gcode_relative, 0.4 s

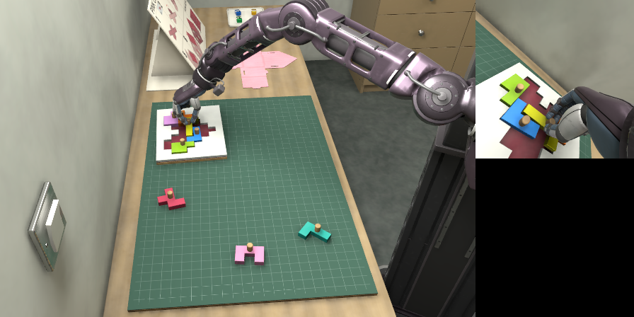R 26 -748 48, 0 2 -100, 47 -88 -2, 6, tips 13 28 104, 20 46 105, 5 48 105, -9 34 52, -18 33 47. Base. Camera 859 -207 788, -67 -32 -67, -42 91 -1

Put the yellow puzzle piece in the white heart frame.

G91 G1 X0.5 Y0.3 Z-3.8 A0.0 B-0.1 C0.5 S2.4
M100 (thumb) 0.1 -2.0 0.7
